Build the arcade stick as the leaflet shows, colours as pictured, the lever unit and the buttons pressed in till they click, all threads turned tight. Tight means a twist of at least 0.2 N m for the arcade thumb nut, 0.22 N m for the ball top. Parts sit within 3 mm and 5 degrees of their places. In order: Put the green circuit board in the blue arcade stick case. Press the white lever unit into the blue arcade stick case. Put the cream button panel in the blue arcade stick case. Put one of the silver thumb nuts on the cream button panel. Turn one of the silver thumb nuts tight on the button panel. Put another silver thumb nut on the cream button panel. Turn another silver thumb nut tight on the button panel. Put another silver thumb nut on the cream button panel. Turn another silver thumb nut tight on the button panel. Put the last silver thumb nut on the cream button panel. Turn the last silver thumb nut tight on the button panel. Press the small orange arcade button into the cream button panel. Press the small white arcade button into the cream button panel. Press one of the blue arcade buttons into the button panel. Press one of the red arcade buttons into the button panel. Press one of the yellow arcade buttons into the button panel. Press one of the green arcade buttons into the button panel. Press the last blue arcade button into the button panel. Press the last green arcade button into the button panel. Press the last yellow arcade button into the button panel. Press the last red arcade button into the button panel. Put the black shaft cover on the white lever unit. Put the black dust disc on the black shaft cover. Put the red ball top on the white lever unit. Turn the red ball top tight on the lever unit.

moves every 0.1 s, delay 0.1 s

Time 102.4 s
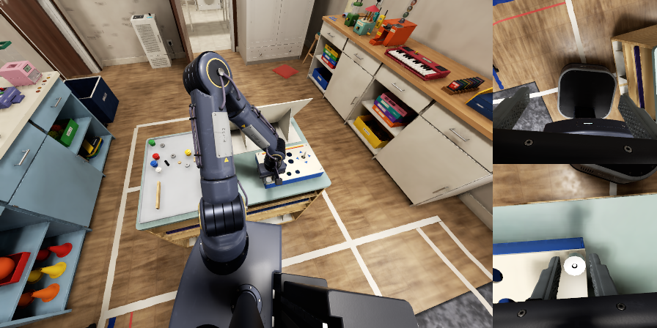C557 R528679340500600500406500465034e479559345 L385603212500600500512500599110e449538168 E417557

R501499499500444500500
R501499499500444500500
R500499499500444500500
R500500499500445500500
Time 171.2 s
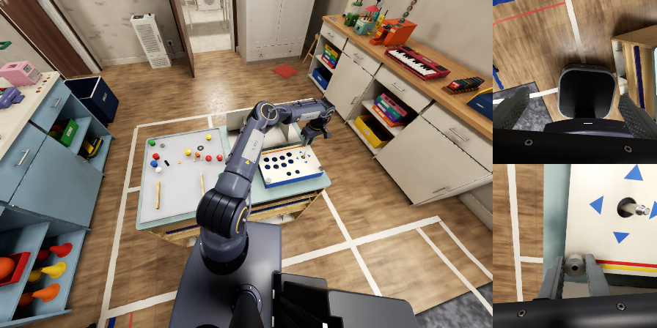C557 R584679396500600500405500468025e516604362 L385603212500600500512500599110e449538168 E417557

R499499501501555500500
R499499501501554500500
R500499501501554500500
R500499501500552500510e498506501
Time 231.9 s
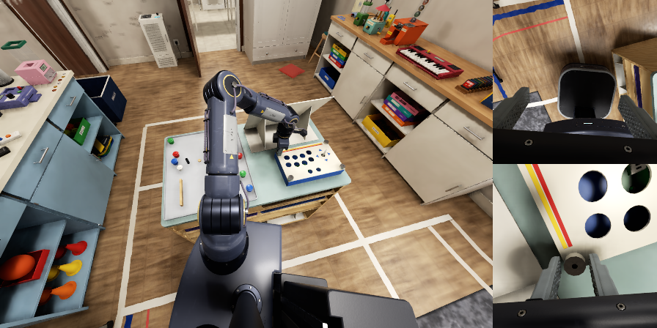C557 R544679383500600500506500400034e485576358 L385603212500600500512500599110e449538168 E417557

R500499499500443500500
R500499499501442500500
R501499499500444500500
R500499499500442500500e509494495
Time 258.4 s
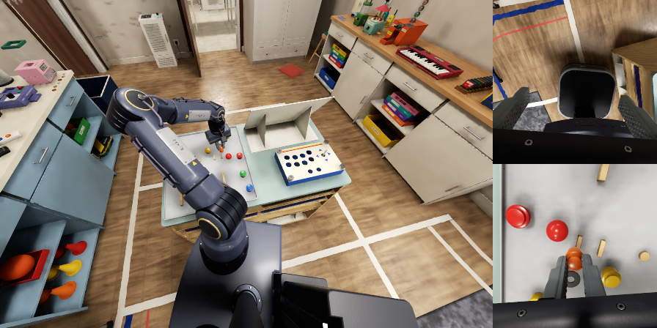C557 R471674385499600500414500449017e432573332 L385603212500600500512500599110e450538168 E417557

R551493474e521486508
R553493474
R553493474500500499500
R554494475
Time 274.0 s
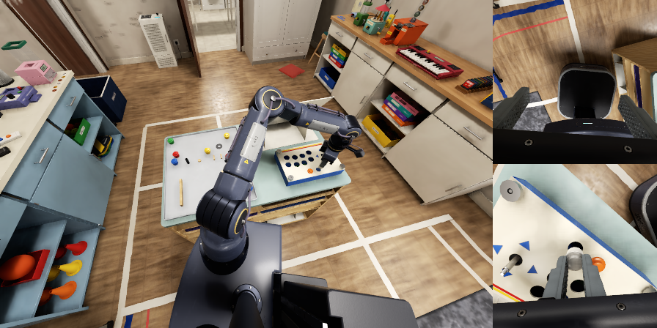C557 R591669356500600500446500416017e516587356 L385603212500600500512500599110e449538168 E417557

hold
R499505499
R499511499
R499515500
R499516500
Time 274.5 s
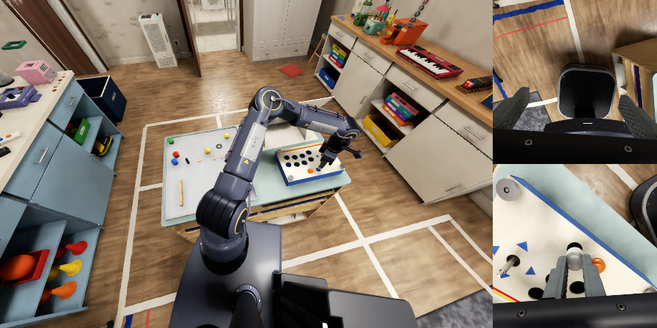C557 R591671356500600500446500416017e517588356 L385603212500600500512500599110e449538168 E417557

R500516499
R500516499
R500514499
R500512499
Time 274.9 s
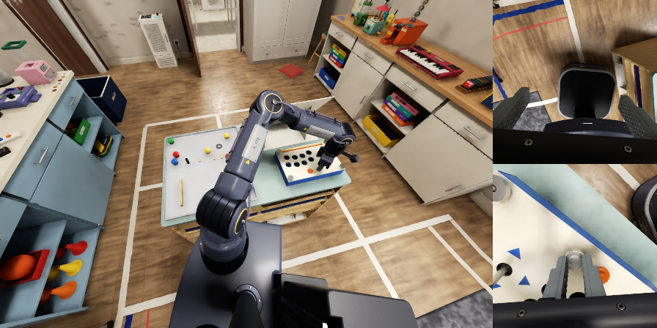C557 R591678357500600500446500416017e518591357 L385603212500600500512500599110e449538168 E417557

R500509499
R499508499
R499506499
R499503499
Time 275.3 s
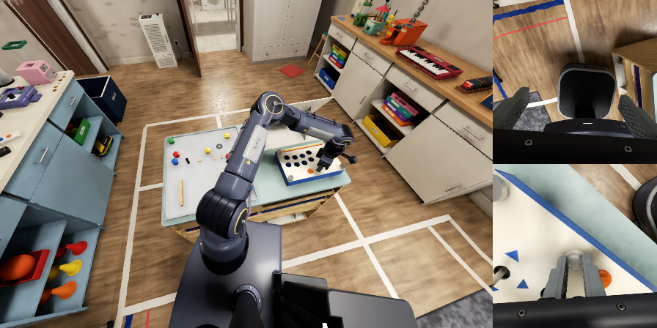C557 R591679357501600501446501416017e519592358 L385603212500600500512500599110e449538168 E417557

R499500499
R499497499
hold
R499496499
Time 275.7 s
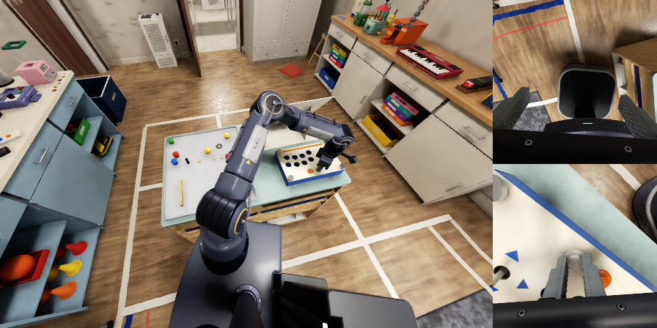C557 R591679357500600500446500416017e518591357 L385603212500600500512500599110e449538168 E417557

hold
hold
R500498499500500501510
R500499499500500501509
hold
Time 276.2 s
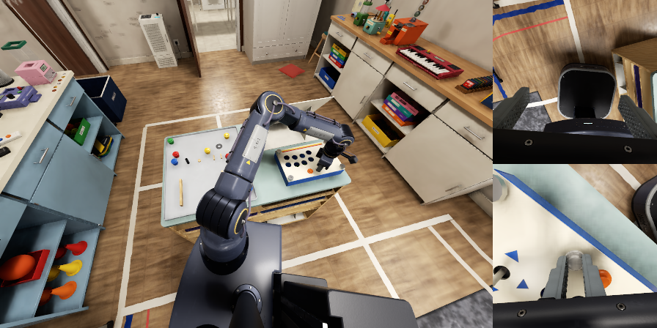C557 R591679357500600500446500416017e518592357 L385603212500600500512500599110e449538168 E417557

hold
hold
hold
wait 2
R499493499
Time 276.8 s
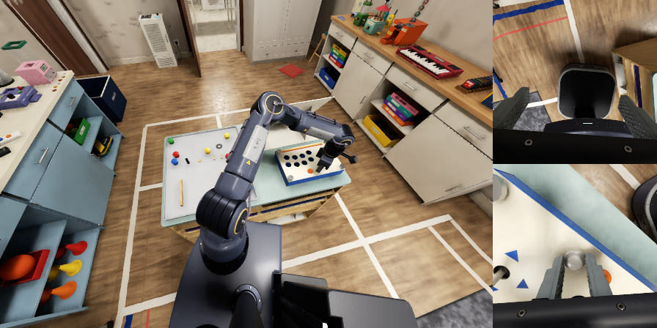C557 R591679357500600500446500416026e518592357 L385603212500600500512500599110e449538168 E417557

R498486499500500500516
R492480497
R482481495e481484501
R468488492
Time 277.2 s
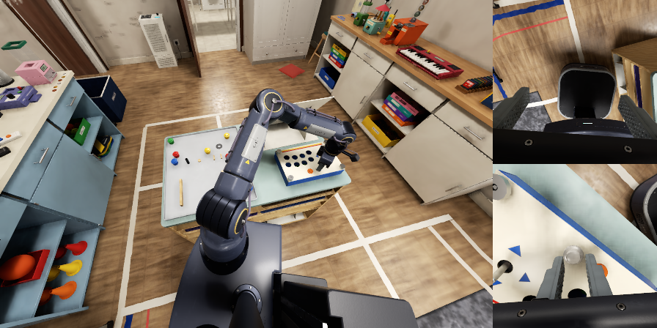C557 R590674356500600500446500416026e516588357 L385603212500600500512500599110e449538168 E417557

R455496488
R448500486
R446502486
R444502485
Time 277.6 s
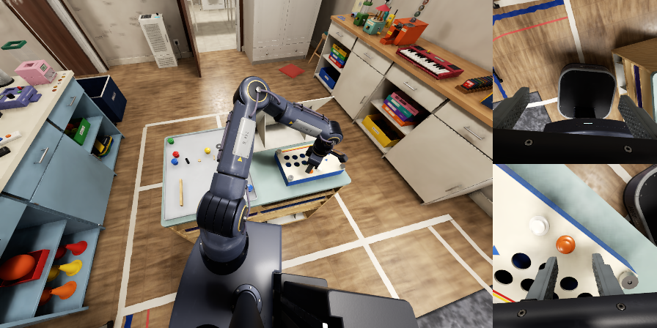C557 R573672352500600500446500416042e503579357 L385603212500600500512500599110e449538168 E417557

R445502485e461475489
R446501486e463476486
R445502486
R444502485
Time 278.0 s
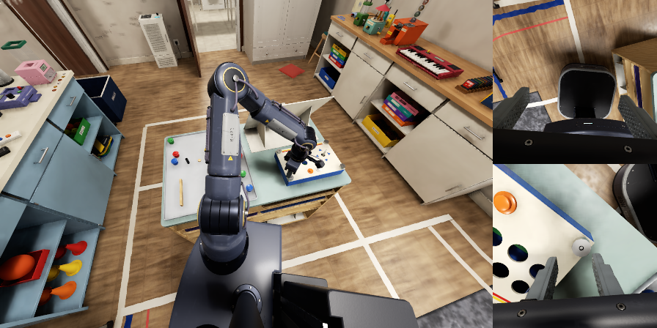C557 R550672347500600500446500416042e488568352 L385602212500600500512500599110e449538168 E417557

R445502485
R445502486
R445502486
R447502486
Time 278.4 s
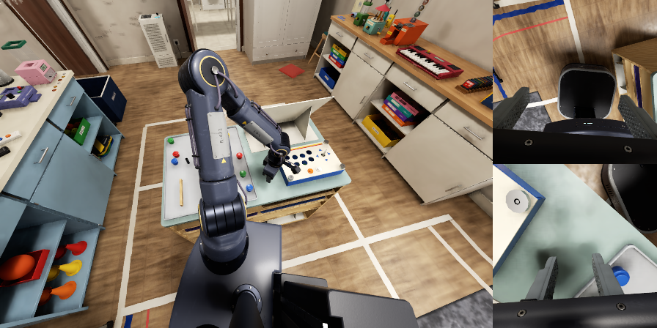C557 R527673341500600500446500416042e476556341 L385602212500600500512500599110e449538168 E417557

R454501488e485482472
R466501491e488488480
R478500494e493493488
R490500497e497496494
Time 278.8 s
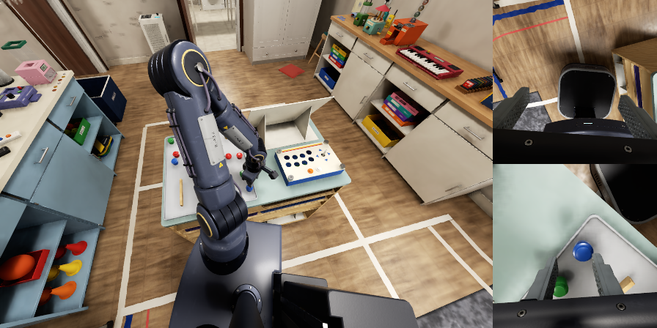C557 R508674336500600500446500416042e470548329 L385603212500600500512500599110e449538168 E417557

R497500499e499499498
R500500499
R500499499500500500500
hold
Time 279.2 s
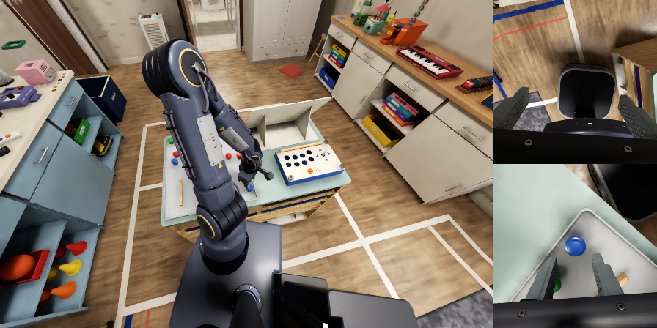C557 R505674335500600500446500416042e469547327 L385603212500600500512500599110e449538168 E417557

hold
hold
R501500500
R501503500
R501508500
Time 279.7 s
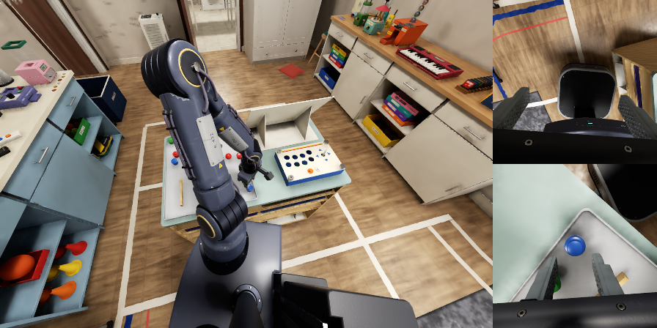C557 R505674336500600500446500416042e469547327 L385603212500600500512500599110e449538168 E417557

R501515499
R502522499
R502524499
R501519499
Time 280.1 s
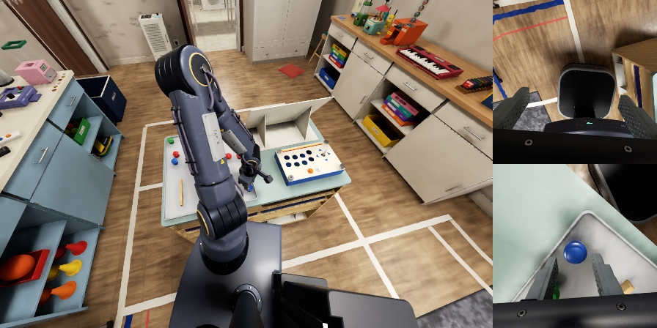C557 R506682335500600500446500416042e470552335 L385603212500600500512500599110e449538168 E417557

R500512499500500500460
R500506499500500500460
R500501500500500500460
hold
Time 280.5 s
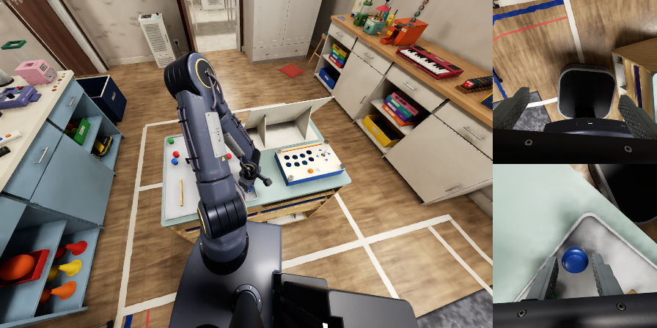C557 R505687335500600500446500416034e470558342 L385603212500600500512500599110e449538168 E417557

R501500500501500500472
hold
R501500499500500500500
hold
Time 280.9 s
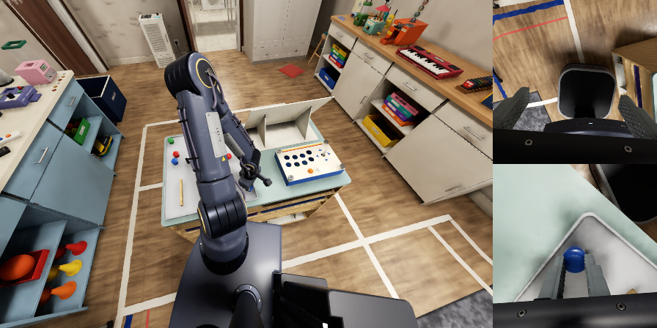C557 R505686335500600500446500416023e471558342 L385603212500600500512500599110e449538168 E417557

hold
hold
R501494500
R502487500
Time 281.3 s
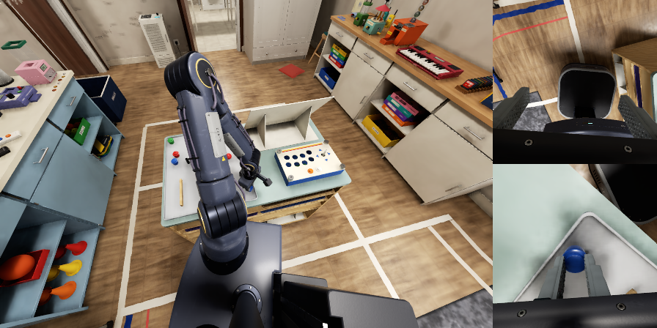C557 R505686335500600500446500416023e471558342 L385603212500600500512500599110e449538168 E417557

R506478503
R513472506
R524475513
R534482518
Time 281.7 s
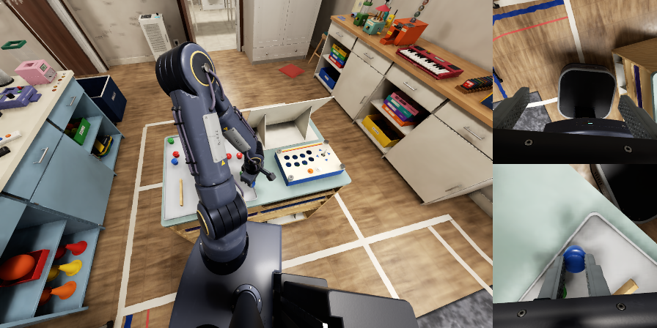C557 R509677337500600500446500416023e472550333 L385603212500600500512500599110e449538168 E417557

R542488523
R545492525
R546494525
R545494525
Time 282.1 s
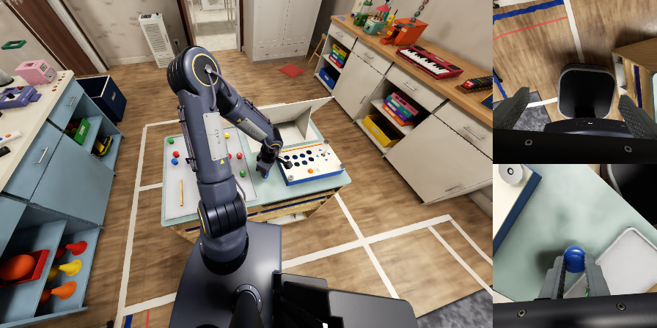C557 R526672347500600499446500416023e474554339 L385602212500600500512500599110e449538168 E417557

R545493525
R545493525
R542494523
R537494520
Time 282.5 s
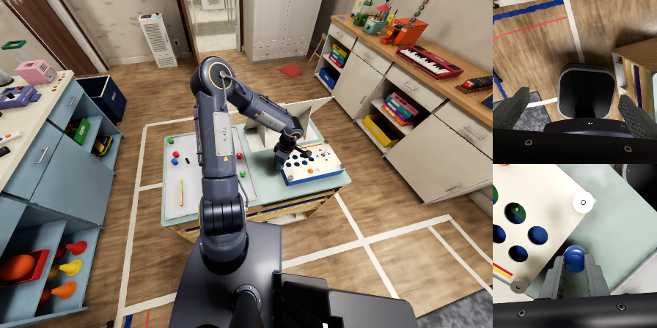C557 R544670358500600499446499416023e481564349 L385602212500600500512500599110e449538168 E417557

R527495515
R517497509
hold
R503499500
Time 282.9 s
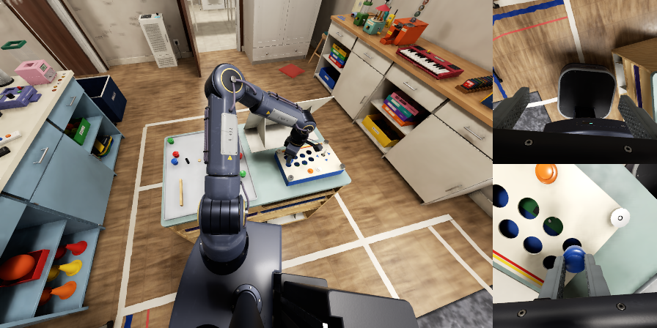C557 R554669363500600500446500416023e487570354 L385602212500600500512500599110e449538168 E417557

hold
hold
R501505500
R501511501
R501514500
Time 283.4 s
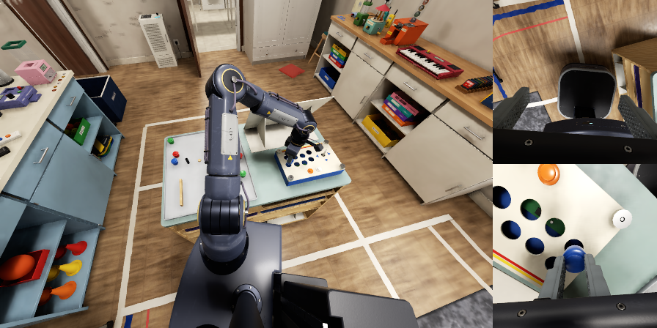C557 R555669364500600500446500416023e488571354 L385602212500600500512500599110e449538168 E417557

R501515499
R501516499
R500517499
R500514500
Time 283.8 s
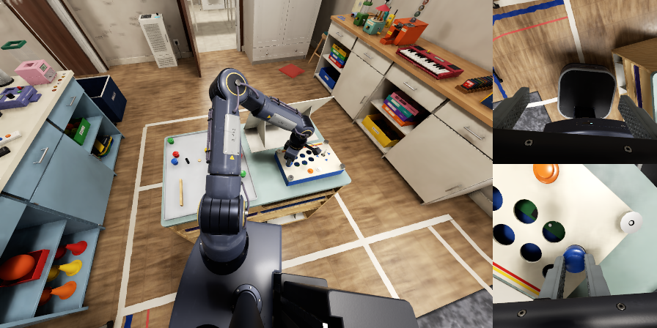C557 R555676364500600500446500416023e490575357 L385602212500600500512500599110e449538168 E417557

R500511499
R500508500501500500500
hold
R500505500
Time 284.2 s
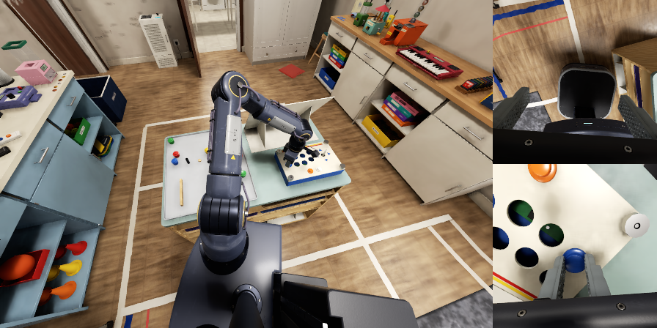C557 R555679364500600500446500416023e491577358 L385603212500600500512500599110e449538168 E417557

R500503500
R500499500
R500497500
R500496500
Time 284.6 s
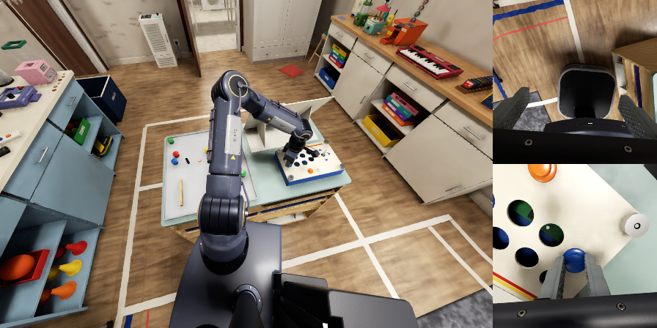C557 R555679364500600500446500416023e490576358 L385603212500600500512500599110e449538168 E417557

hold
hold
R501497500500500500510
R501499500500500500509
hold
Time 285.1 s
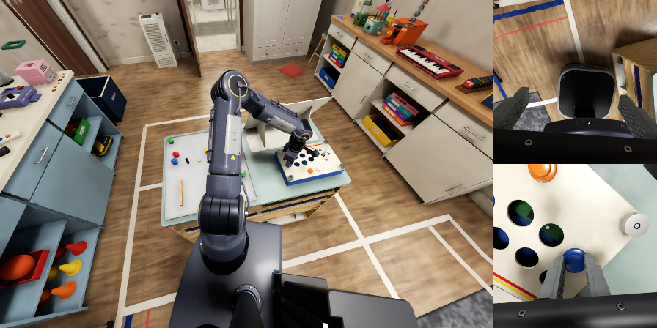C557 R555679364500600500446500416023e490576357 L385602212500600500512500599110e449538168 E417557

hold
R500499499
hold
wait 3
R500492499
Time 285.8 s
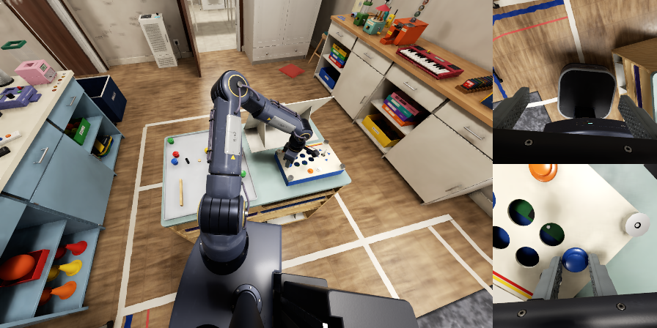C557 R555679364500600500446500416032e490576357 L385602212500600500512500599110e449538168 E417557

R499485499500500500510
R491480500
R481481502e482484491
R466488504500501501500e473483489
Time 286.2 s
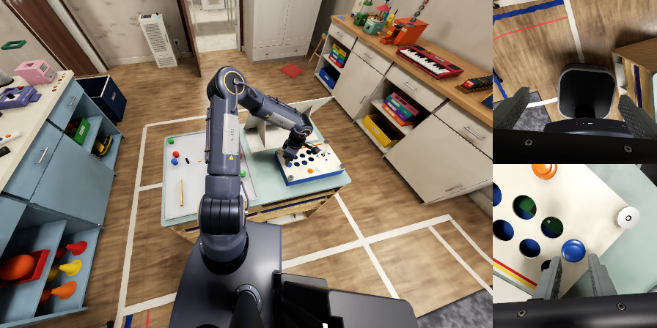C557 R552673364500600500446500416033e488573355 L385602212500600500512500599110e449538168 E417557

R453496506500502501500e467483487
R445501508500502500500
R443501508500502500500
R442501508
